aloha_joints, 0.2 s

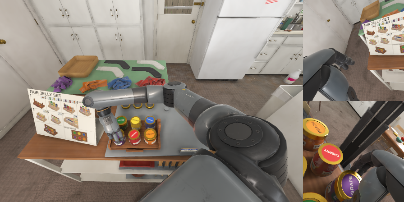R joints 60 34 -65 85 103 -101 -112, 471 -67 121, -1 0 -100, -99 10 1, 65, tips 16 5 123, 27 87 124, 6 87 125, -13 40 66. L joints -3 65 43 133 77 -103 25, 416 421 445, 0 0 -100, -100 0 0, 96, tips 17 13 122, 29 -106 123, 6 -107 125, -18 -107 121. Torso joints 738. Base. Head -35 46. Camera 116 -46 694, 57 -40 -72, -57 -82 0
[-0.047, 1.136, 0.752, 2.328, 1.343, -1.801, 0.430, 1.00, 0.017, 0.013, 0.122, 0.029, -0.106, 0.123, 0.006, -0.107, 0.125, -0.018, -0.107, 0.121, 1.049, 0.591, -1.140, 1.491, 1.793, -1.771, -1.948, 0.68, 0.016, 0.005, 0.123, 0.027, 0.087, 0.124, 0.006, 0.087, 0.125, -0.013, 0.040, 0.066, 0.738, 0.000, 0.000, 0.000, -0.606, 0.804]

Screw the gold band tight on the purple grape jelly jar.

[-0.047, 1.136, 0.752, 2.327, 1.343, -1.801, 0.430, 1.00, 0.017, 0.013, 0.122, 0.029, -0.106, 0.123, 0.006, -0.107, 0.125, -0.018, -0.107, 0.121, 1.013, 0.620, -1.111, 1.509, 1.801, -1.703, -1.836, 0.49, 0.018, 0.034, 0.121, 0.026, 0.073, 0.124, 0.006, 0.075, 0.123, -0.013, 0.040, 0.064, 0.738, 0.000, 0.000, 0.000, -0.605, 0.803]
